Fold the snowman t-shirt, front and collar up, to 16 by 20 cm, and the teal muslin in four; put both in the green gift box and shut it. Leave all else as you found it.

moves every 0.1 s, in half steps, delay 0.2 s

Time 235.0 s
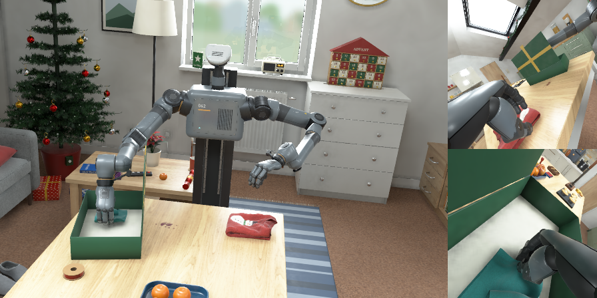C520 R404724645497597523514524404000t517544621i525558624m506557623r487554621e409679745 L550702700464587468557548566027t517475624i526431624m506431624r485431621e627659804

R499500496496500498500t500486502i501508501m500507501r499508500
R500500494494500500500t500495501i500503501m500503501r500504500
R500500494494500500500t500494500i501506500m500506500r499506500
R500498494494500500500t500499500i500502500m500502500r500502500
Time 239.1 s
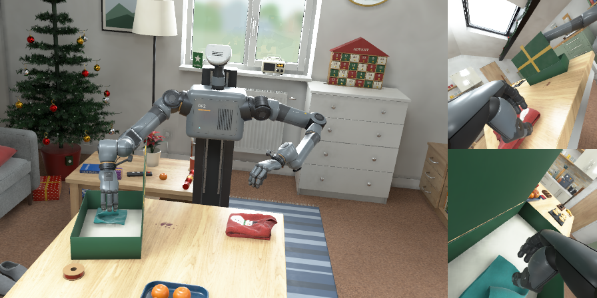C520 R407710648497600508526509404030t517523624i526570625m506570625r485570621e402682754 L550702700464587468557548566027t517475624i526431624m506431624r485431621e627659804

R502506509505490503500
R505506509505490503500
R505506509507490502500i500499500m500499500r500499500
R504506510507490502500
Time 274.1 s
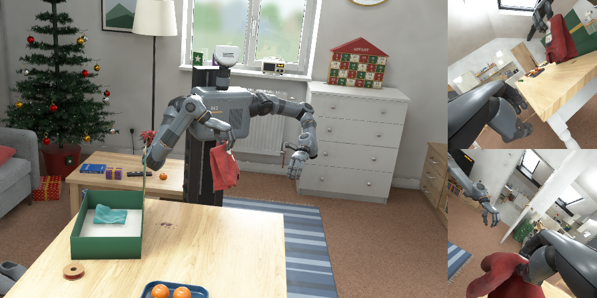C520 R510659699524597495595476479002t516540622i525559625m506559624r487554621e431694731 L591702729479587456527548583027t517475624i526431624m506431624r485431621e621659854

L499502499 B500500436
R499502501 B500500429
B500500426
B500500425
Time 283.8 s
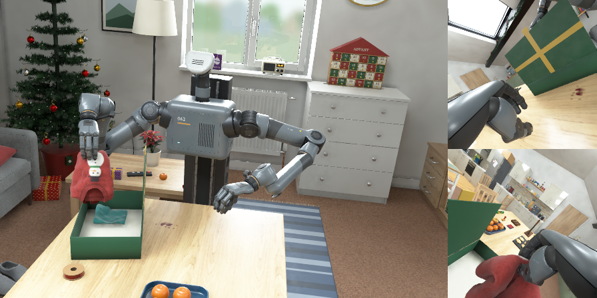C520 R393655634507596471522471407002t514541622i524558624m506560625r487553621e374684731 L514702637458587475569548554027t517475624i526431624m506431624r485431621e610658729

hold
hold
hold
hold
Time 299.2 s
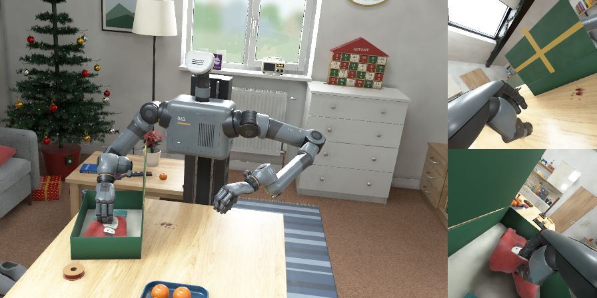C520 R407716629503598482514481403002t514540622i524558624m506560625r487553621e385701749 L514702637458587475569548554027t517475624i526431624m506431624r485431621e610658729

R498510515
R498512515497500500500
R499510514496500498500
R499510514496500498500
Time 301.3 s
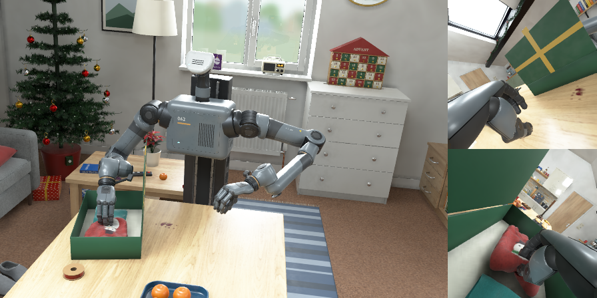C520 R407721634504597475514474404002t514540622i524558624m506560625r487553621e387703759 L514702637458587475569548554027t517475624i526431624m506431624r485431621e610658729

R500510506494500500500
R500510506
R501508504497500500500
hold
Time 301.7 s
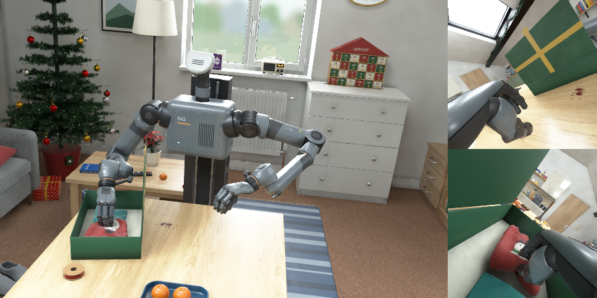C520 R407723635504596472514471405002t514541622i524558624m506560625r487553621e388703762 L514702637458587475569548554027t517475624i526431624m506431624r485431621e610658729

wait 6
Rt506525488
Rt505516494i499489496m500493497r500502500
R500502500t503502500i500497499m500497499r500505500
Rt503493502i500502500m500501500r499507500
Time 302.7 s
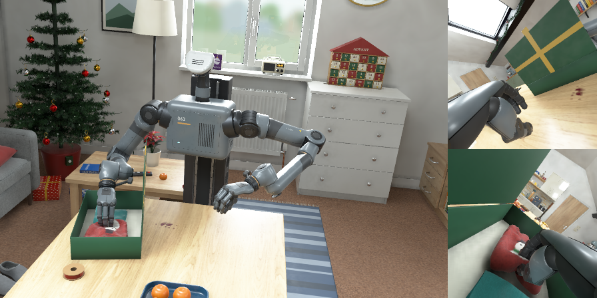C520 R407723635504596471514471405002t514540622i525558625m506560625r487554621e388703762 L514702637458587475569548554027t517475624i526431624m506431624r485431621e610658729

R501500499t503490501i500505500m500504499r499509500
Rt502493501i500503500m500502499r500504500
R501496501t502489500i501508500m500507500r499507500
R500494503501500499500t500496500i500503500m500503500r500503500
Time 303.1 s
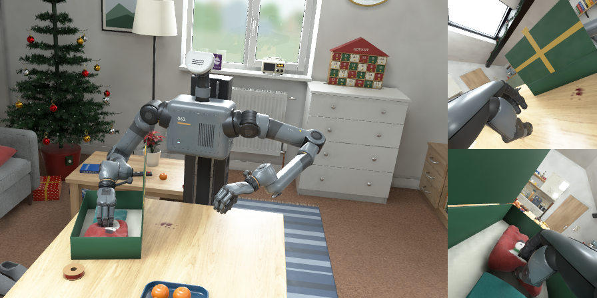C520 R407723634504596471514471405014t517532623i525562624m506562624r486562621e388703761 L514702637458587475569548554027t517475624i525431624m506431624r485431621e610658729

R500492503503500500500t500494500i501507500m500507500r499508500
R500492503504500502500t499499500i500502500m500502500r500503500
R500490503504500502500t499494500i501506500m500506500r499507500
R501488504506500500500t500498500i500502500m500502500r500502500
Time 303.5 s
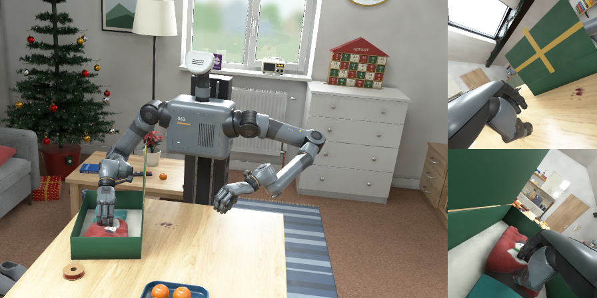C520 R407721634504596473514473405026t517525624i525568624m506568624r486568621e387703760 L514702637458587475569548554027t517475624i525431624m506431624r485431621e610658729

R501488507506500500500t500495500i500505500m500505500r500505500
R500488508504500502500t500498500i500502500m500502500r500502500
R500488508504500502500t500497500i500503500m500503500r500503500
R500486508506500500500
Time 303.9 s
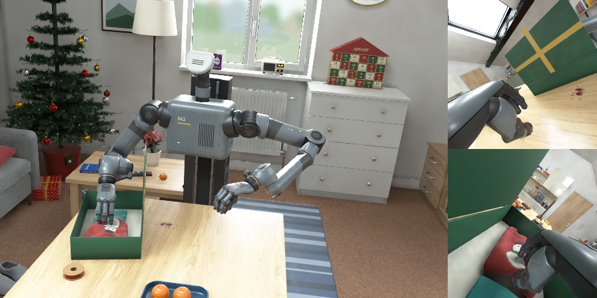C520 R407718635503597477514476404035t517521624i526572624m506572624r485573621e385702758 L514702637458587475569548554027t517475624i526431624m506431624r485431621e610658729

R500486506
R500486506503500500500
R498486504504500502500
R498486504506500500500
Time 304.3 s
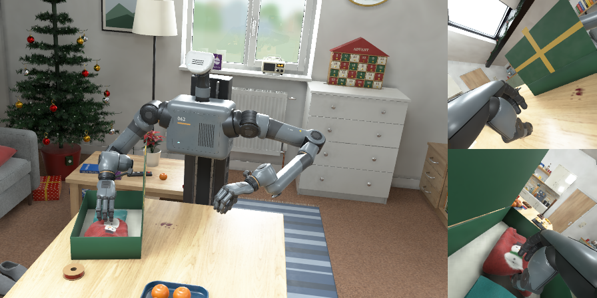C520 R406715636503598480514480403038t517520624i526574625m506574624r485574621e384700757 L514702637458587475569548554027t517475624i526431624m506431624r485431621e610658729

R498486504
R498486504503500500500
R501486504504500502500
R501486504504500502500
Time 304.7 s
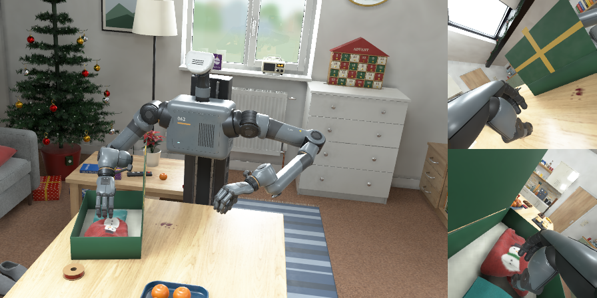C520 R406712636503599483514483403038t517520624i526574625m506574624r485574621e382699754 L514702637458587475569548554027t517475624i526431624m506431624r485431621e610658729

R500488503503500500500
R498488504503500500500
R498488504503500500500
R500486503503500500500
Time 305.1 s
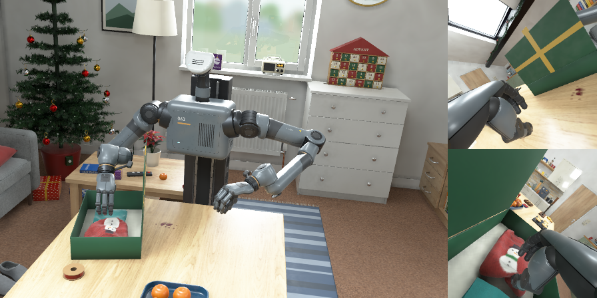C520 R406708637502599486514486402038t517520624i526574625m506574624r485574621e381698752 L514702637458587475569548554027t517475624i526431624m506431624r485431621e610658729

R500488503503500500500
R500490503503500500500
R498490504503500500500
R498490504
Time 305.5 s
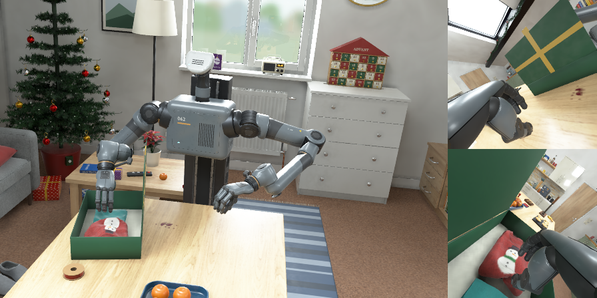C520 R406706637502599488514488402038t517520624i526574625m506574624r485574621e380697750 L514702637458587475569548554027t517475624i526431624m506431624r485431621e610658729

R500490503503500500500
R500492503
R500492503
R500494503
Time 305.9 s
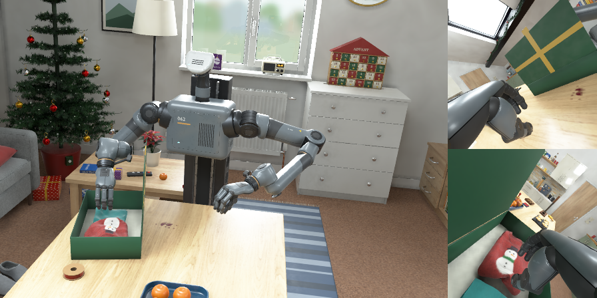C520 R406703637501599490514490402038t517520624i526574625m506574624r485574621e379695748 L514702637458587475569548554027t517475624i526431624m506431624r485431621e610658729

hold
R500500503
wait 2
R501502501501494501500t500499500i500501500m500501500
R500500500503486500500t500498500m500502500r500501500
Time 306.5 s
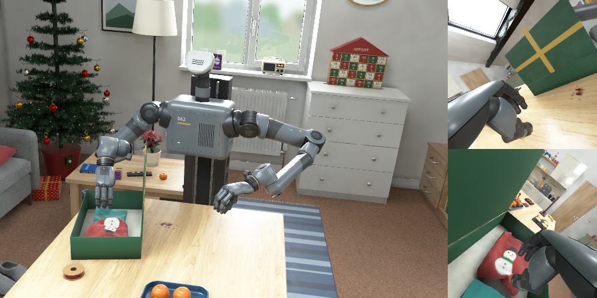C520 R406702637501599490514490402038t517520624i526574625m506574624r485574621e379695748 L514702637458587475569548554027t517475624i526431624m506431624r485431621e610658729

R501502499504480502500i500501500
R501502499504480502500t500498500i500502500r500502500
R501502499503478500500m500501500
R501502499503476500500t500498500i500502500m500502500r500502500
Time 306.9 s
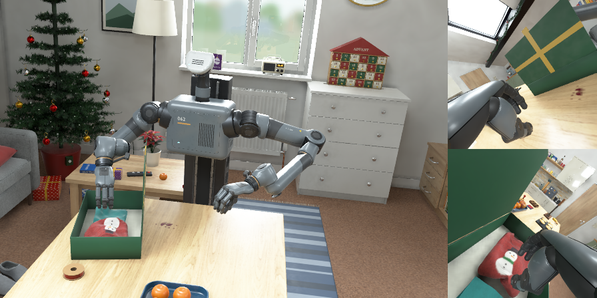C520 R406702636501600493525493404040t517518624i526575625m506576624r485575621e377693745 L514702637458587475569548554027t517475624i525431624m506431624r485431621e610658729

R501504499503474503500
R500504497503472503500t500498500i500502500m500502500r500502500
R503504497504472502500
R503504497504472502500t500498500i500502500m500502500r500502500
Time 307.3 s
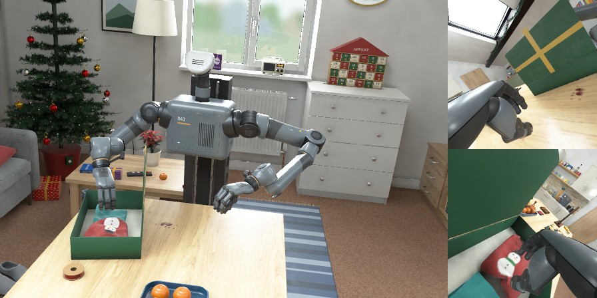C520 R406703635501600496546496411045t517516624i526577625m506578624r485577621e375690742 L514702637458587475569548554027t517475624i526431624m506431624r485431621e610658729

R503506497503470500500
R502506496503468500500t500498500i500502500m500502500r500502500
R502506496503466500500t500498500
R503506497501466501500t500498500i500502500m500502500r500502500
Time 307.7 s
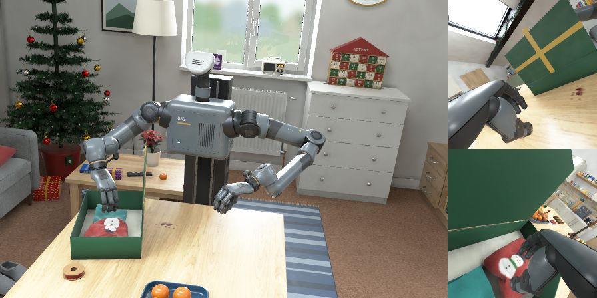C520 R407704634501600498563498422048t517515624i526579625m506579624r485579621e374687737 L514702637458587475569548554027t517475624i526431624m506431624r485431621e610658729

R503506497501468501500t500498500
R501506499500466500500t500498500i500502500m500502500r500502500
R501508499500466500500
R503510497500468500500t500498500i500502500m500502500r500502500
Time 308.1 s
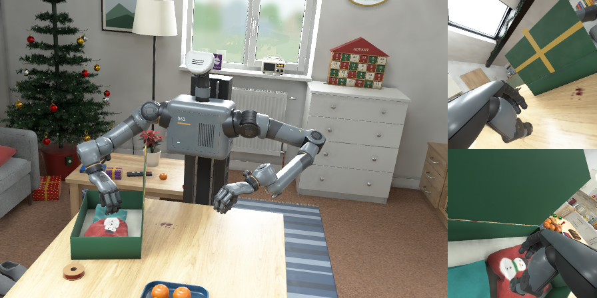C520 R407705633500600500581500441052t516513624i527581625m506581624r484581621e374684731 L514702637458587475569548554027t517475624i526431624m506431624r485431621e610658729

R503510497500468500500
R503510497500468500500t500498500i500502500r500502500
R503512497500468500500
R503514500500470500500t500498500m500501500r500502500
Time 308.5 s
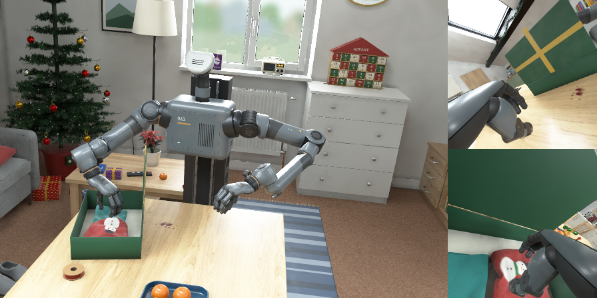C520 R407707631500600500593500463056t516511624i527583625m506583624r484583621e375682725 L514702637458587475569548554027t517475624i526431624m506431624r485431621e610658729

R503514500500470500500i500501500r500501500
R501512499500472500500i500501500m500502500r500501500
R501512499500474500500i500501500
R503512500500476500500t501499500i500501500r500501500
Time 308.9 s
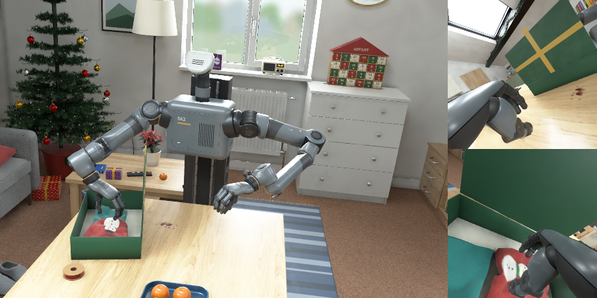C520 R408709630499600500599501486059t516509624i527584625m506584624r484585621e377680719 L514702637458587475569548554027t517475624i526431624m506431624r485431621e610658729

R503512500500478500500
R501512501500480500500t500499500i500501500m500501500r500501500
R501510501499482499500t500499500
R501510501499484499500
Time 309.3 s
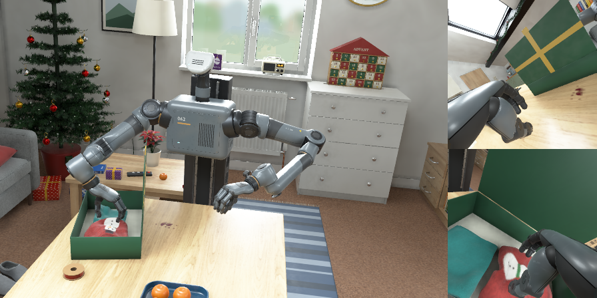C520 R408712629500600500600500507061t517508624i527585625m506585624r484585621e379679715 L514702637458587475569548554027t517475624i526431624m506431624r485431621e610658729

R501506501500490500500
hold
hold
hold
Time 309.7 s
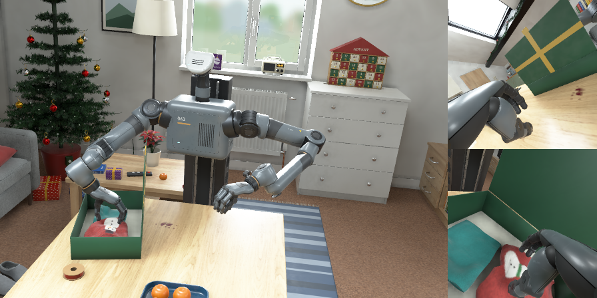C520 R408713629500600500599500515062t517508624i527585625m506586624r484586621e380678713 L514702637458587475569548554027t517475624i526431624m506431624r485431621e610658729

R501504504
R501510504
R501512504
R500512503
R500512503
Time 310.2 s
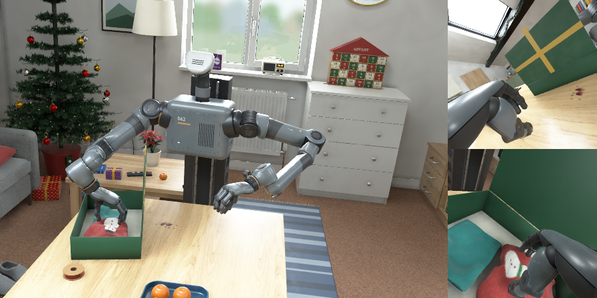C520 R408715629500600500599500514062t517508624i527585625m506586624r484586621e381679713 L514702637458587475569548554027t517475624i526431624m506431624r485431621e610658729

R501512504
R501510504
R501510504
R501510504
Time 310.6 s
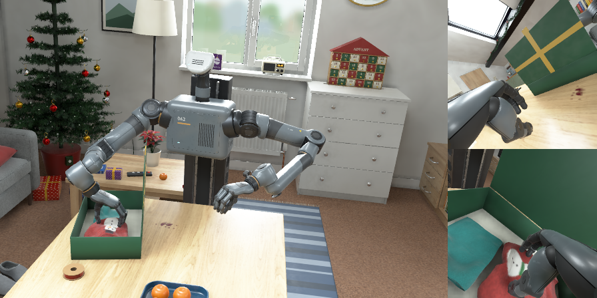C520 R408717629500600500599500514062t517508624i527585625m506586624r484586621e381680713 L514702637458587475569548554027t517475624i526431624m506431624r485431621e610658729

R501512504
R501512504
R500510506
R498510504
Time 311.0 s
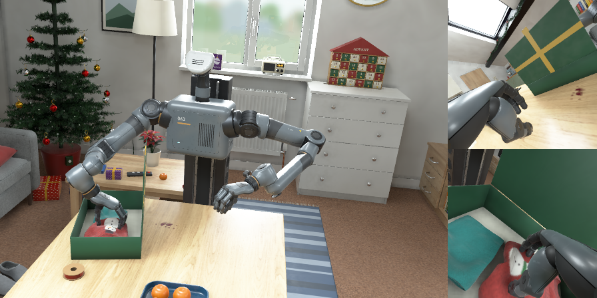C520 R408720629500600500599500514062t517508624i527585625m506586624r484586621e381680713 L514702637458587475569548554027t517475624i526431624m506431624r485431621e610658729

R500510503
R501512504
R501512504
R501512504
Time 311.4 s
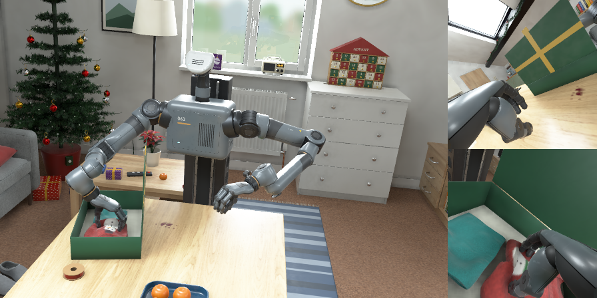C520 R408722629500600500599500514062t517508624i527585625m506586624r484586621e382681714 L514702637458587475569548554027t517475624i526431624m506431624r485431621e610658729

R501512504
R501512504
R501512504
R501500504
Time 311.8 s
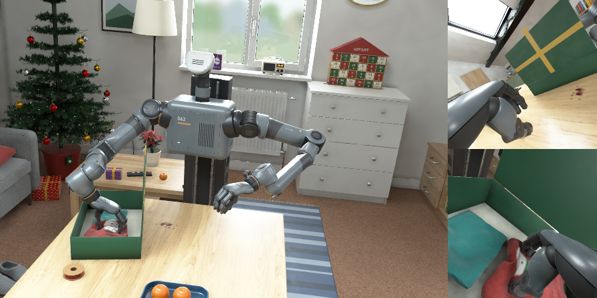C520 R408724629500600500599500514062t517508624i527585625m506586624r484586621e382681714 L514702637458587475569548554027t517475624i526431624m506431624r485431621e610658729

hold
Ri500501500m500500501
hold
Rt500499500
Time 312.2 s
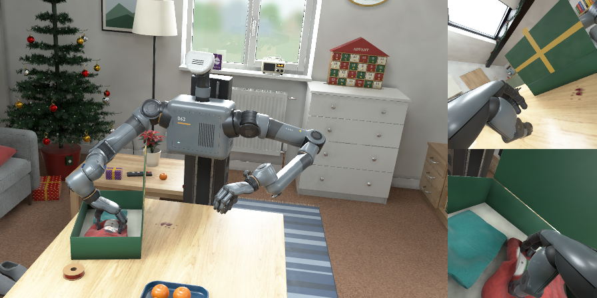C520 R408724629500600500599500514062t517508624i527586625m506586625r484586621e382681714 L514702637458587475569548554027t517475624i526431624m506431624r485431621e610658729

hold
Rm500501500
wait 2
R501504504
Rt500498500i500502500m500503500r500502500
R498504504t500497500
hold
Rt500497500m500502499
Rt500496500i500503500m500504499r500502500
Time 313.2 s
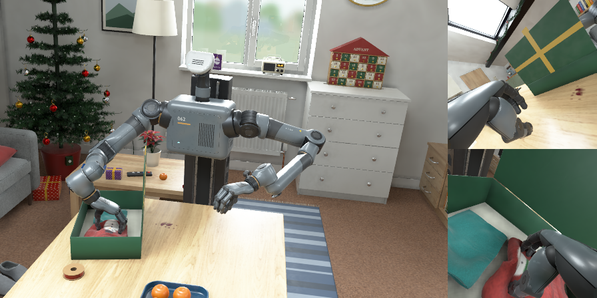C520 R408724629500600500599500514065t517506624i527587625m506588625r484587621e382681714 L514702637458587475569548554027t517475624i526431624m506431624r485431621e610658729

Rt500495500i500504500m500504500
Rr500502500
R498504504t500496500
Rt501495500i500503500m500503500r500503500
hold
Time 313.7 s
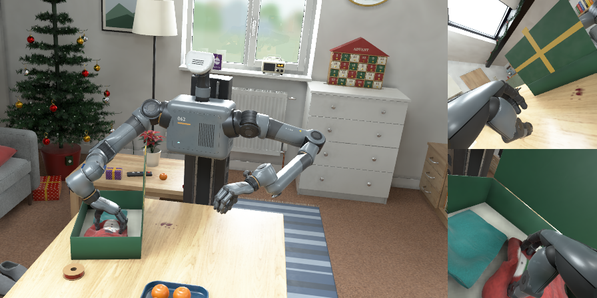C520 R408724629500600500599500514071t516503624i528590625m506591624r484589621e382682714 L514702637458587475569548554027t517475624i526431624m506431624r485431621e610658729

Rt501494499i500505500m500504500r500504500
R498504504
Rt500494499i500505500m500505500r500503500
hold
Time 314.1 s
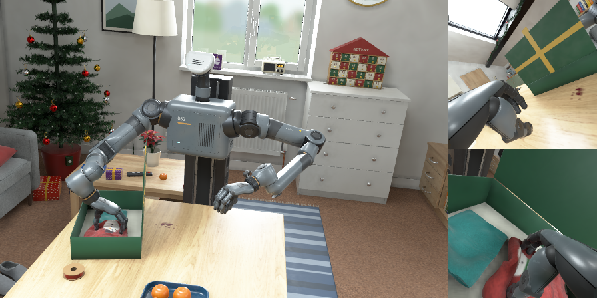C520 R408724629500600500599500514079t517499623i528595625m506594624r483593621e382682714 L514702637458587475569548554027t517475624i526431624m506431624r485431621e610658729

R500504503t500495500i500503500m500505500r500503500
Ri500502500m500504500r500503500
R500502503t501496500i500503500m500505500r500504500
Rm500505500
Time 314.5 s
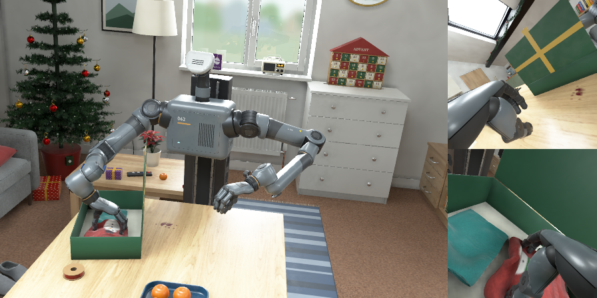C520 R407725629500600500599500514089t517493623i528599625m506598624r483596621e382681714 L514702637458587475569548554027t517475624i526431624m506431624r485431621e610658729

R500502503t501497499i500503499m500506500r500504500
R500504503t500498500
Rt500499500
R501502504i500501500m500502500
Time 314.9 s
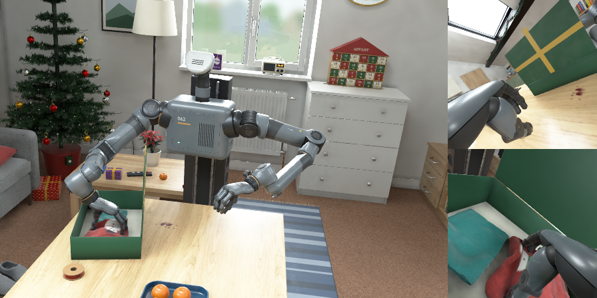C520 R407725629500600500599500514096t517490623i529602624m506602625r483600621e382681714 L514702637458587475569548554027t517475624i526431624m506431624r485431621e610658729

Rt500502501
Ri500499501m500501500
Rt499502501
Rt499503501i500497501r500497500
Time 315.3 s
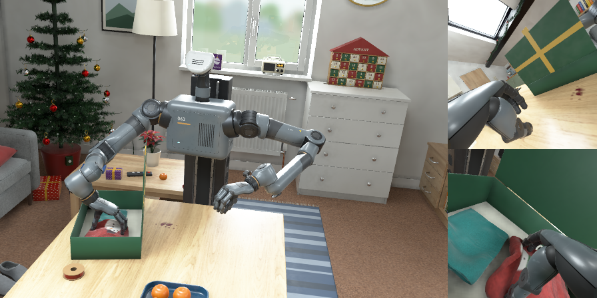C520 R407725629500600500599500514095t517491623i529603624m506603625r483601621e382681714 L514702637458587475569548554027t517475624i526431624m506431624r485431621e610658729

Rt500508502i500494501m500498500r500496500
R500494503t500513503i499492502m500496501
R500486503t500514502i499492501r500497500
R501480501499500499500t500508501m500497500
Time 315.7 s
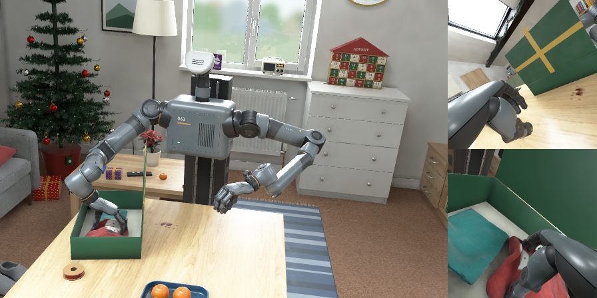C520 R407724629500600500599500514085t517498625i528598626m506601625r483597621e382681714 L514702637458587475569548554027t517475624i526431624m506431624r485431621e610658729

R501478501500500497500t500501500i500499500m500499500
R500474503t500496499i500501499r500498500
R501472504500500497500t500496499i500502499
R501470504t500496499i500502499r500499500
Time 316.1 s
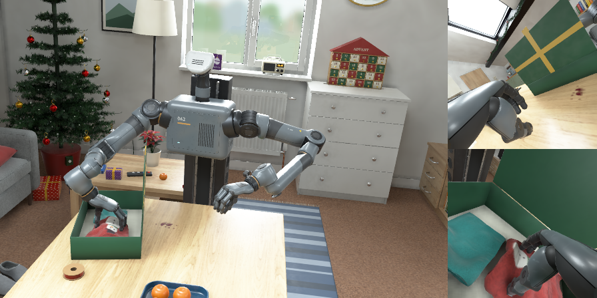C520 R407719629501600500599499514075t517504626i528593626m506598625r483595621e381680713 L514702637458587475569548554027t517475624i526431624m506431624r485431621e610658729

R498468504500502497500t500494499i500504500r500503500
R498466507502502496500t500493498i500504499m500501499r500505500
R500468508500502494500t500496498i500502499m500499499r500503500
R500468508500502494500t500501500i500499500m500501500
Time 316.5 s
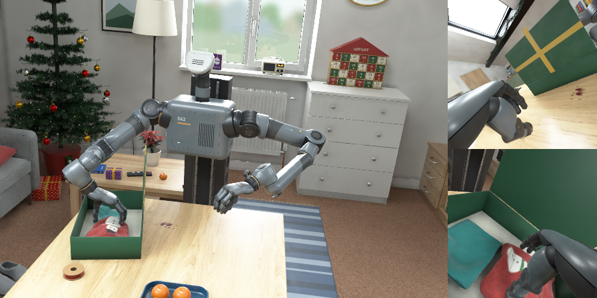C520 R407712629504600501599496514083t517498624i528597625m506598625r483597621e380678713 L514702637458587475569548554027t517475624i526431624m506431624r485431621e610658729

R498468510500504494500t500501500i500499500m500499500
R497468511500506494500t500503500i500498500m500499500r500498500
R497468511500506494500t500507501i500496501m500497500r500496500e498478483
R498470513500504494500t500502500i500497500m500496500e497476484
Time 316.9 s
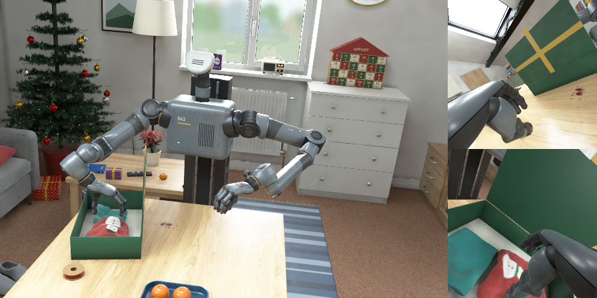C520 R407705630508600501599492511082t517498624i528596625m506598625r483598621e379677714 L514702637458587475569548554027t517475624i526431624m506431624r485431621e610658729

R496472514500504494500t500504500m500498500r500495500
R496476514500506494500t500511500i500494500m500497500
R495478512500506494500t500501500i500499500m500496500
R498480513500504494500t500501500i500499500m500498500r500498500
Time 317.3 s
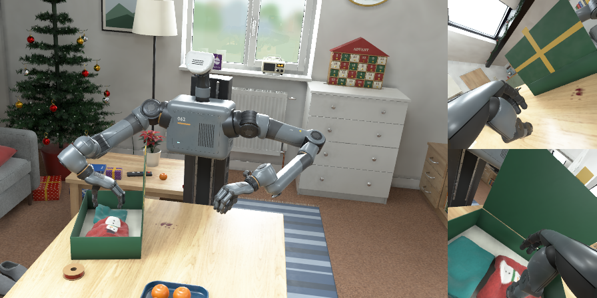C520 R406698633511599501599489507072t517505624i528592625m506595625r483592621e375675716 L514702637458587475569548554027t517475624i526431624m506431624r485431621e610658729

R498482510500504494500t500505500i500496500m500496500
R500490508t500497500i500501500m500499500
Rt500502500i500499500m500498500
R500500503t500495499i500501499
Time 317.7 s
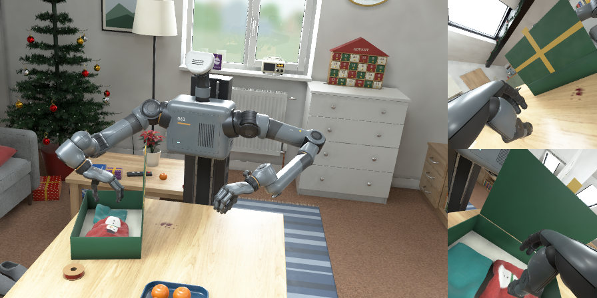C520 R406695634515599500599485505065t517509624i527588625m506591625r484590621e374675718 L514702637458587475569548554027t517475624i526431624m506431624r485431621e610658729

R500500503
Ri500501500
hold
R501502504t500502500i500498500r500497500
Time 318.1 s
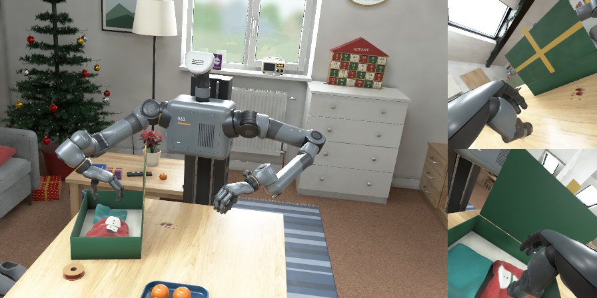C520 R406695634515599501599485505070t517504623i528590625m506590625r484590621e374675718 L514702637458587475569548554027t517475624i526431624m506431624r485431621e610658729

R503506503500500503500t500507500i500495500m500498500
R507510502t500505500i500497500m500496500r500497500
R508510503500498503500i500496500m500495500r500496500
R510512505498498504500t500505500i500495500m500495500r500495500
R508512503498498504500m500495500r500495500
